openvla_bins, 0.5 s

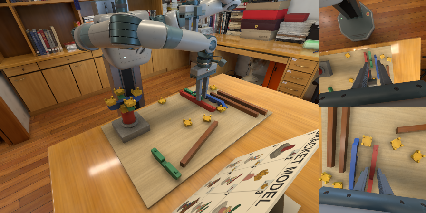R 214 -50 797, 7 83 56, -82 37 -44, 30. L 163 -330 800, 7 83 55, 82 -36 44, 30. Base. Camera 1223, -7 -83 -56

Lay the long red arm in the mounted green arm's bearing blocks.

129 144 140 128 128 128 59 128 128 128 128 128 128 59 128 128 128
